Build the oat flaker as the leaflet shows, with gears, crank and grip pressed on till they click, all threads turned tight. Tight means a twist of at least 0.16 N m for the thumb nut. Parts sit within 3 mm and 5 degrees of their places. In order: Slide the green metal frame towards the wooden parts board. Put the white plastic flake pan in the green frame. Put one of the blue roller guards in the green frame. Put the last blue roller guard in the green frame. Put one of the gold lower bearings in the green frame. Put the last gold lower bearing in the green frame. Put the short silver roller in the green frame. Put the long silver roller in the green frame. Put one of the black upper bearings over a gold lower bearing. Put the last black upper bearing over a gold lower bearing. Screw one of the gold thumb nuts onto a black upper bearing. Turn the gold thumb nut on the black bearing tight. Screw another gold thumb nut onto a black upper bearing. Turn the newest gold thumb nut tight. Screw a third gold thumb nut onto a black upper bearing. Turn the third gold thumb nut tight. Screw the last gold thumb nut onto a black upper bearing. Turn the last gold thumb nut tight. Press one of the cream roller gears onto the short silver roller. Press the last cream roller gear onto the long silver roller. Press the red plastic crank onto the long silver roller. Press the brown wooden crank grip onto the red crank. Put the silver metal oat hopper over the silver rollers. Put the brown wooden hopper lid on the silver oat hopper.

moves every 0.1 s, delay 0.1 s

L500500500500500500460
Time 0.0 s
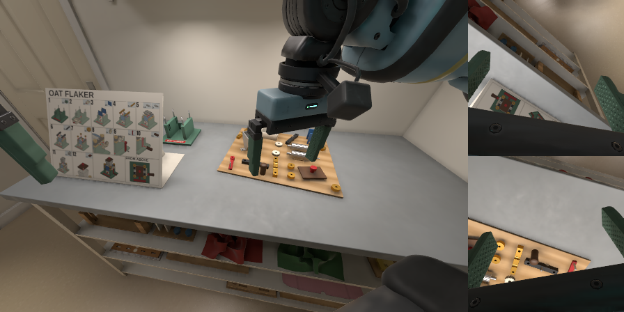C537 R526546305500600500405500468110e601510303 L429534282500600501405500468110e381506227 E481537

L502498507501501500460
L505494517503502500460
L510498530506504499460
L514507542509506499460
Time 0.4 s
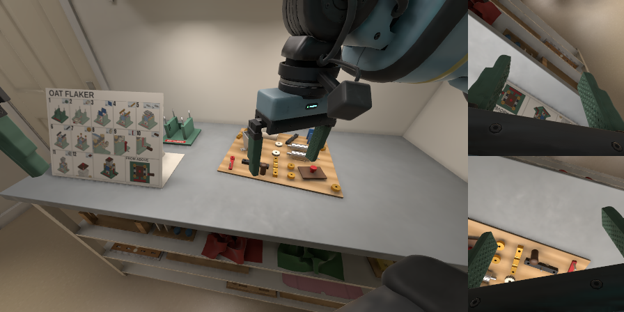C537 R526546305500600500405500468110e601510303 L431533287500600504405501470064e383506229 E481537

L516518549512508499460
L517525552515509499460e508510521
L518528552516510500472e507511519
L518528552518511501500e506515519
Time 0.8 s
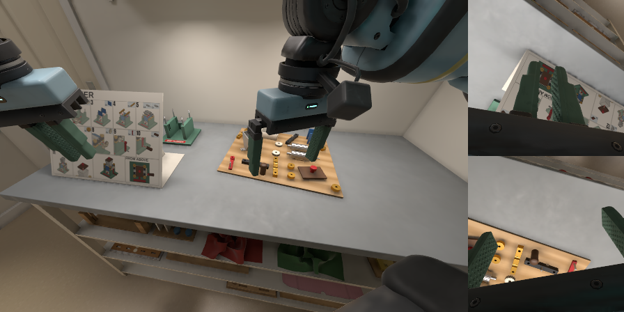C537 R526546305500600500405500468110e601510303 L438541309503597522402507483006e387509239 E481537

L518528553518511501500e507517520
L518529553518510501500
L517528553518510502500
L517527552517509502500
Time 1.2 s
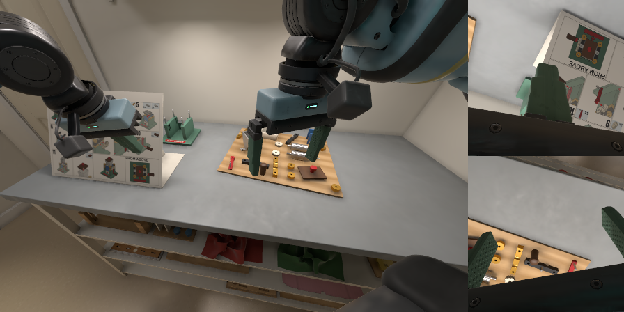C537 R526546305500600500405500468110e601510303 L446554332506589545400507500000e391516249 E481537

L517526549516508502500e514518521
L516524545513507502500
L512518535510505502500
L508513525506502502500
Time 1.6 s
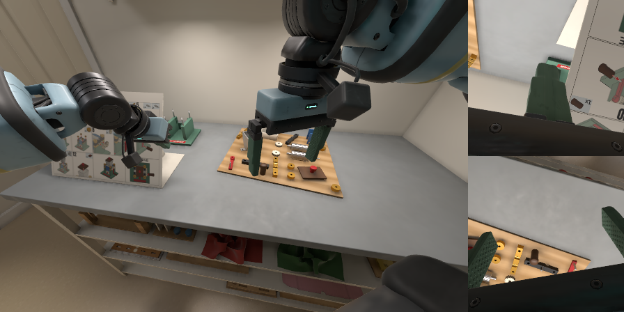C537 R526546305500600500405500468110e601510303 L453565353509578562401502513000e397524258 E481537

L505507514504501501500
L502502505
hold
hold
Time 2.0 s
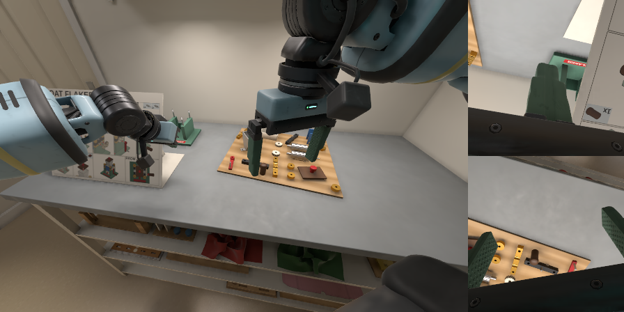C537 R526546305500600500405500468110e601510303 L455567358509575565401500514000e401528262 E481537

L499500500
L494500501
L489500502
L487500502
L486500502
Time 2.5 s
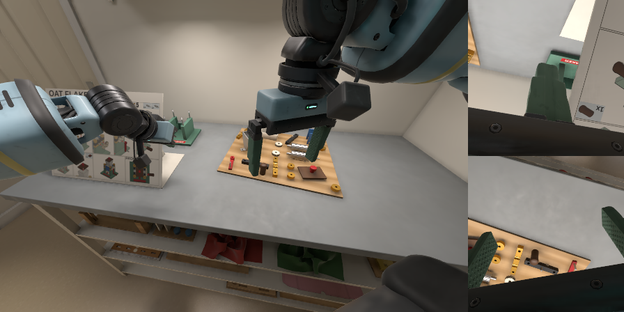C537 R526546305500600500405500468110e601510303 L452567358509575565401500514000e400528261 E481537

L485500502
L486500502
L486500502
L486500502e495498495
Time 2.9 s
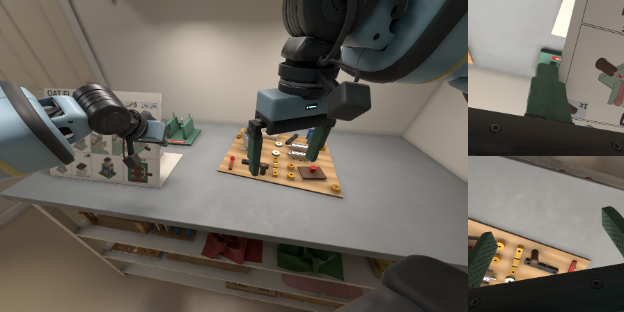C537 R526546305500600500405500468110e601510303 L446567359509575565401500515000e397529259 E481537

L487500502
L488500501
L493500501
hold
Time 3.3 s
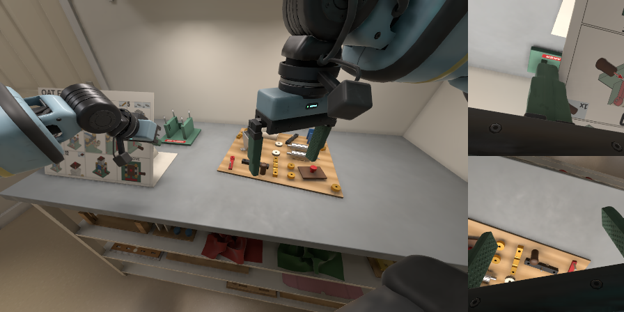C537 R526546305500600500405500468110e601510303 L441567360509575565401500515000e395529258 E481537

hold
R507496509500503500500 L502493493
R515492520500507500500 L504485486
R524494532500512500500 L505481482
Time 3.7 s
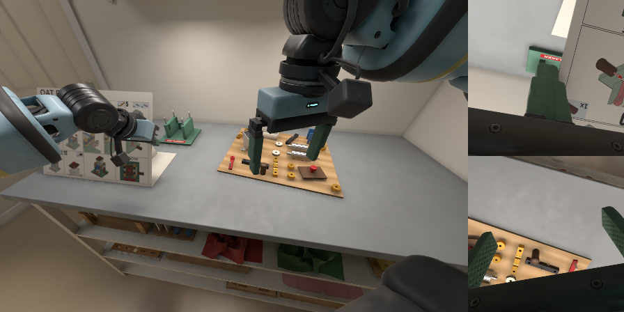C537 R527545306500600500405500469110e602510303 L440566359509575565401500514000e395528257 E481537

R531499541500517500500e519509494 L503482479499500500500
R535504547500522500500e519511494 L495483474497499500500
R537507549500524499500e516511495 L487483466494499500500
R538509550500526499500e512511497 L480484456491498500500
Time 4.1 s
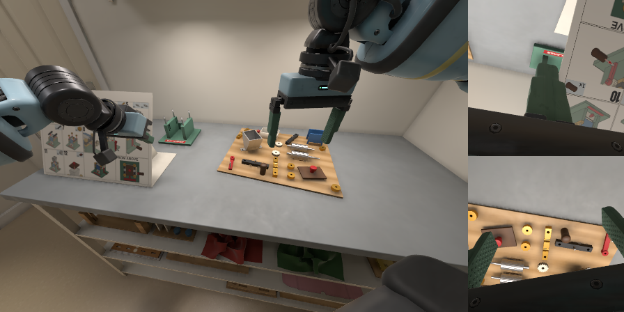C537 R540544323499600500400499493110e609514300 L440558349509576564401500514000e390524251 E481537

R537508550501528500500e508508498 L476485449489498500500
R537508549501528500500e504506500 L474487446488497500500
R537508549501527499500 L474488446487497500500
R536509550501526499500 L474487446486497500500
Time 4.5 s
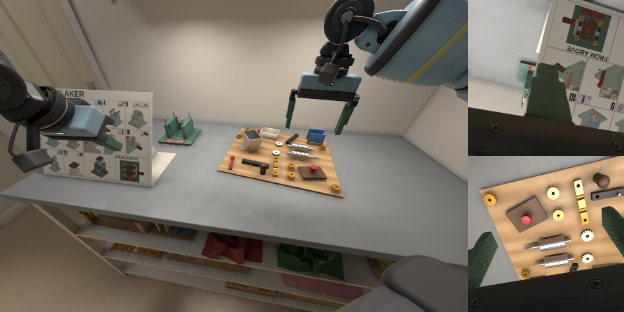C537 R556548345499600499406500534110e613518300 L430551328507585553401502510000e381519238 E481537

R536510549501525499500 L474487445485497500500e488491469
R534511546501522499500 L473486445484496500500
R529512540501517500500 L474487445485496501500
R521512531501511500500 L474487445485496501500
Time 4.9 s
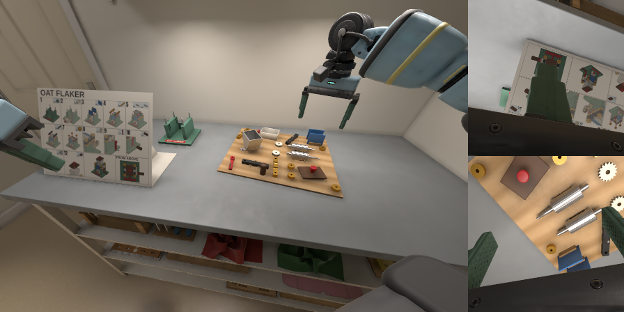C537 R572552366500600499425500566110e609521303 L419545304505594534400504504000e375517224 E481537

R514509520501507499500 L474486446485496501500
R506505510 L474485446486497501500
L474486446487497501500e494501471
L475492449489497502500e494504470
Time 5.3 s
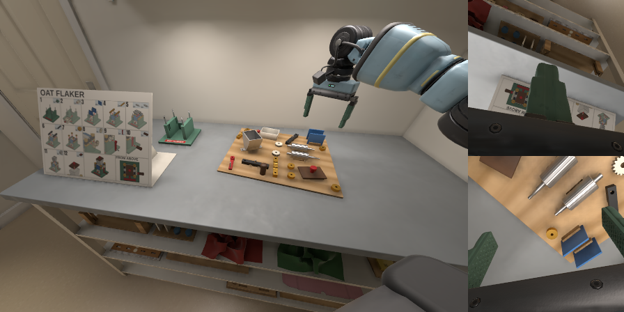C537 R579556375500600500433500574110e605522306 L408539280502599514400503498000e371517211 E481537

L478499455491497502500e494508472
L484504467494498501500e495509476
L490506478496499500500e498504482
L495504489e499502490
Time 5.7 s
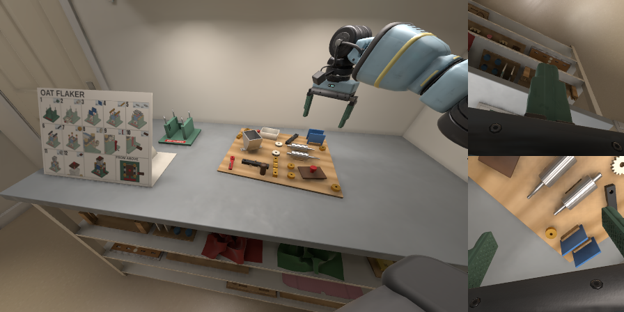C537 R579556375500600500433500574110e605522306 L399538261500600502400500494000e368520199 E481537

Le500500498
hold
hold
hold
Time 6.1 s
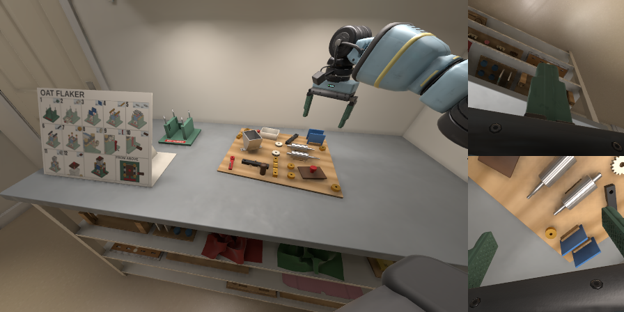C537 R579556375500600500433500574110e605522306 L397539258500600500400500493000e368521196 E481537

B502499506
B506498518
B510496530
B515495542
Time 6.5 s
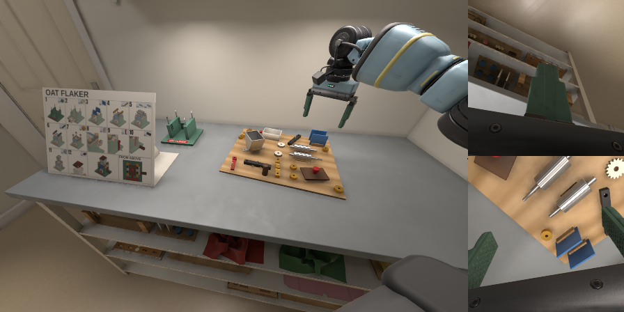C537 R579556376500600500433500574110e605522306 L397539258500600500400500493000e368521197 E481537

B518493552
B521492561
B523492566
B525492572
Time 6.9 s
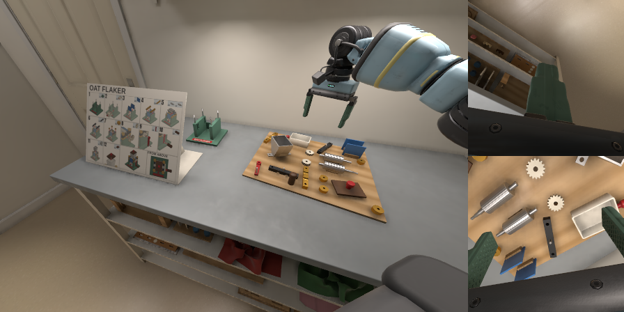C537 R579556375500600500433500574110e605522306 L397539258500600500400500493000e368521196 E481537

B526492575
B527491576
B526491574
B525492571
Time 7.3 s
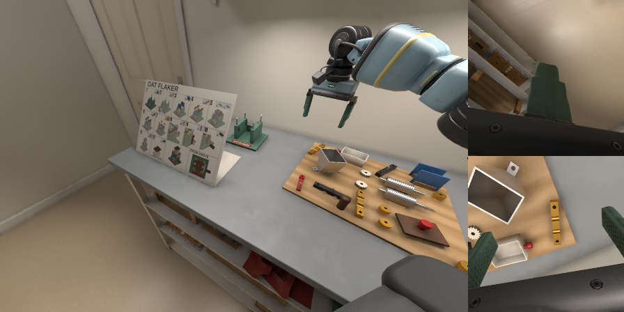C537 R579556375500600500433500574110e605522306 L397539258500600500400500493000e368521196 E481537

B522493565
B520493559
B517494549
B513495538
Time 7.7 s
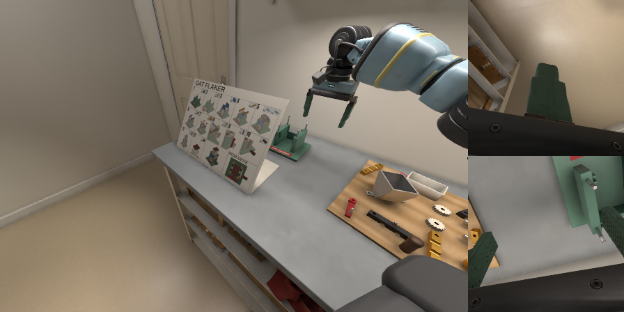C537 R579556375500600500433500574110e605522306 L397539258500600500400500493000e368521196 E481537

B509497527
B505498515
hold
hold
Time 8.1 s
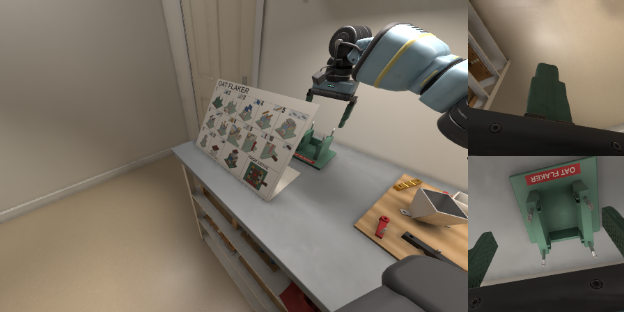C537 R579556375501600500433500574110e605522306 L397539258500600500400500493000e368521196 E481537

hold
hold
hold
E494501
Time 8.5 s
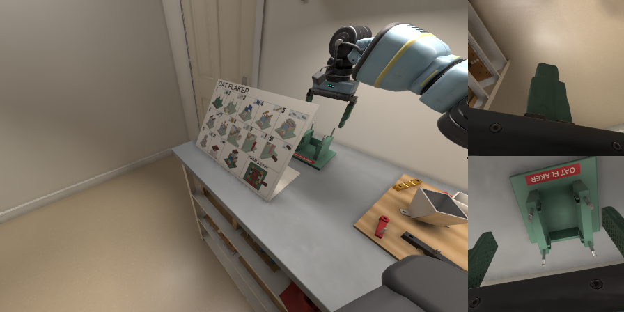C537 R579556375500600500433500574110e605522306 L397539258500600500400500493000e368521196 E481537

E474503
E443506
E409509
E381512
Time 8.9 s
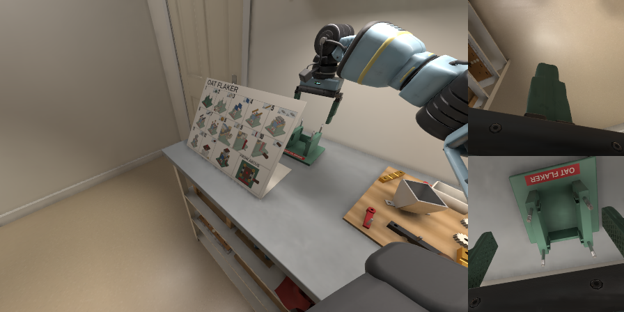C538 R564556382500600500426500567110e597522316 L395539248500600500401500484000e372521184 E476538

E365514
E362514
E373513
E397510
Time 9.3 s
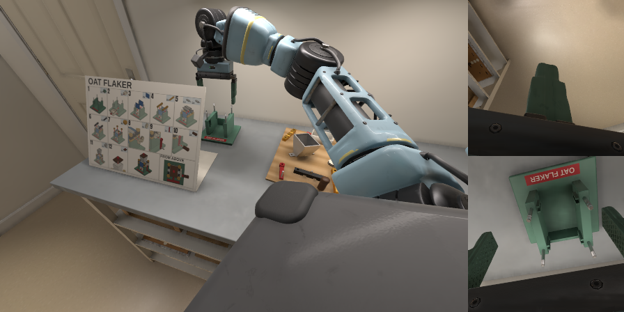C541 R476555392500600500402500519110e538521352 L401538190500600500424500435000e414519123 E444541

E432507
hold
hold
hold
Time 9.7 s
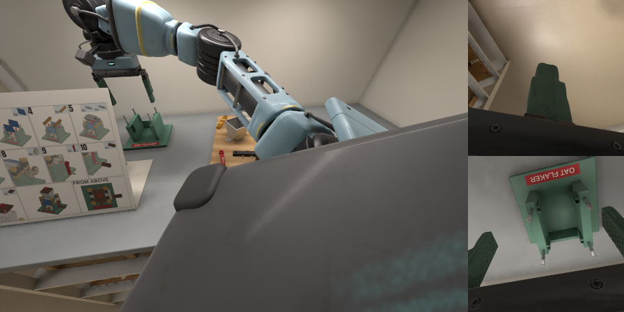C543 R420554372500600500401500483110e492520357 L421537156500600500452500412000e458519099 E424543

hold
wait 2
R499500501
R494500506
R488503511
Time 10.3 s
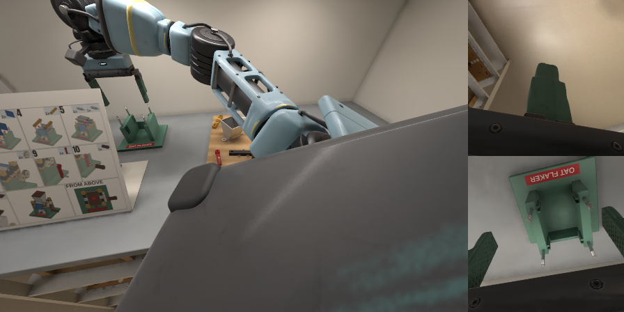C543 R417554371500600500402500482110e490520357 L422537155500600500453500411000e460519098 E423543

R484518514
R484531515500499500500
R488529513
R492520509
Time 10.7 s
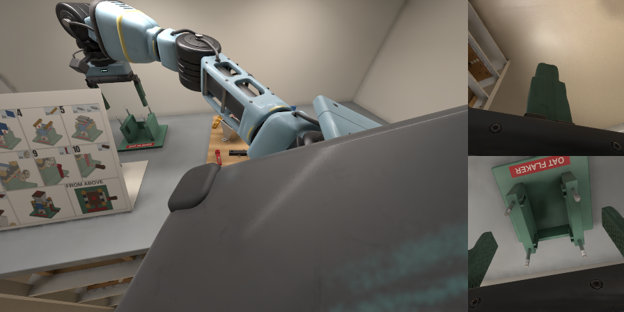C543 R411561377500600500402500481110e482523353 L422537155500600500453500411000e460519098 E423543

R496510504
hold
hold
R503507504500501500500
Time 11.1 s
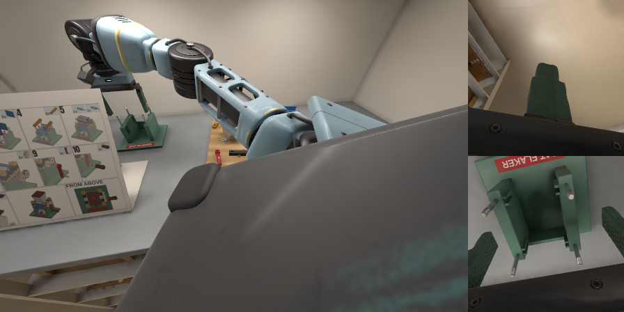C543 R409566379500600500402500481110e479526351 L422537155500600500453500411000e460519098 E423543

R506514508
R506520508500501501500
R504522505
R503523502
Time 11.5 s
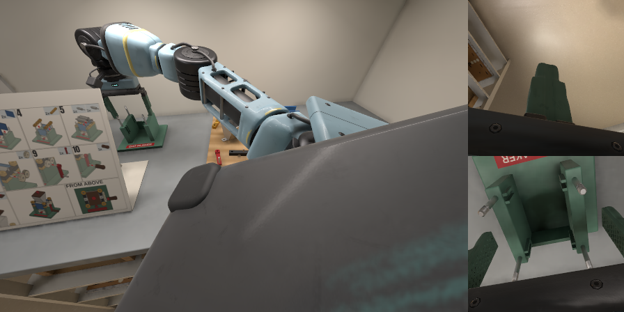C543 R411572382499600500402499482110e482528354 L422537155500600500453500411000e460519098 E423543

R501522500
R500518500
R499513500
R500507500
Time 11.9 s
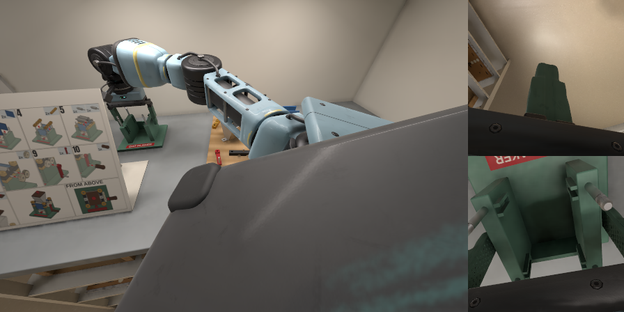C543 R411581382499600500402499482110e484532356 L422537155500600500453500411000e460519098 E423543

hold
hold
R500500500500500500460
R500500500500500500460
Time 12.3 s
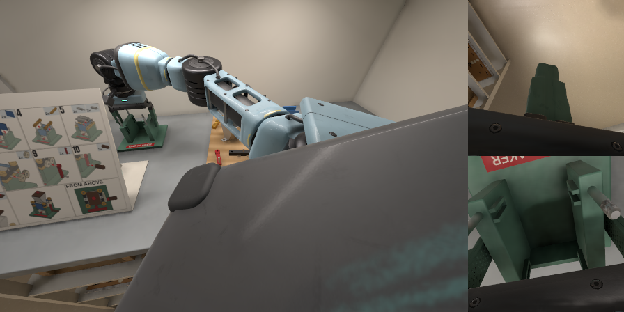C543 R411583382499600500402499482110e484533356 L422537155500600500453500411000e460519098 E423543

R500500500500500500460
R500500500500500500490
R500500500500500500490
R500500500500500500490
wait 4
R507498502
R515496503
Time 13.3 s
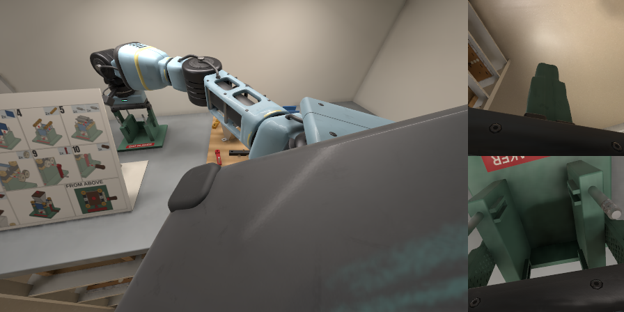C543 R412583382499600500402499482098e484533356 L422537155500600500453500411000e460519098 E423543

R528495506
R541495509
R551496512
R555498512
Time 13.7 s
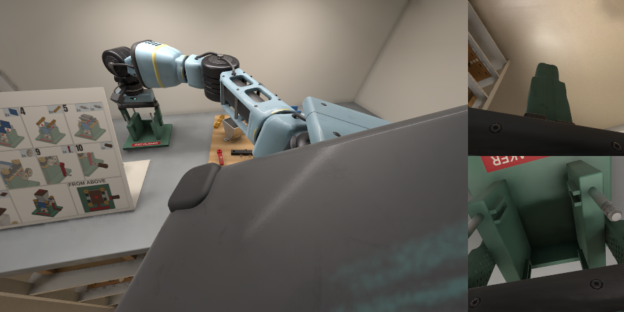C543 R420582383495600500402495481098e496533363 L423537155500600500453500412000e461518098 E423543

R550498508e540501514
R548498502499502497500e541501512
R548497494
R547498486
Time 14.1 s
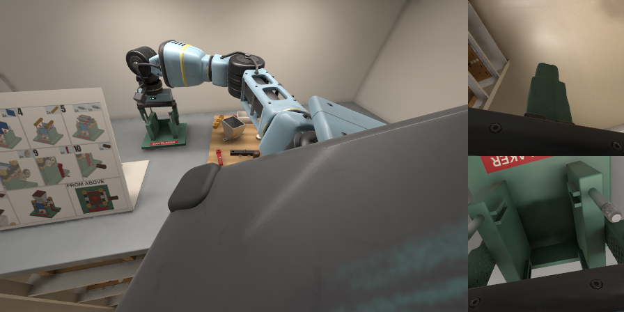C543 R436582384495600501402496482098e513533368 L423537155500600500453500411000e461518098 E423543

R541498476
R532496469
R523496464
R518495458
